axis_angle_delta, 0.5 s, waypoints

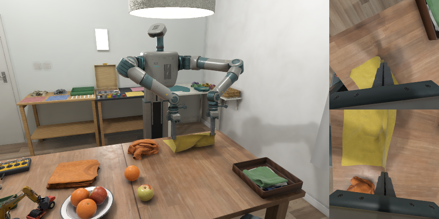R 606 -64 121, 11 0 -99, 99 0 11, 2. L 596 227 109, 11 0 -99, 94 -31 10, 2. Base. Camera 1727 -478 712, -91 28 -32, 30 96 0

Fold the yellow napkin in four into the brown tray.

right position: -5.6 -0.1 1.9; rotation: 0.00 -1.00 0.09 5.3; gripper: 0.0
left position: -4.4 -0.1 1.6; rotation: 0.01 -1.00 -0.01 5.2; gripper: 0.0
base: 0.0 0.0 0.0
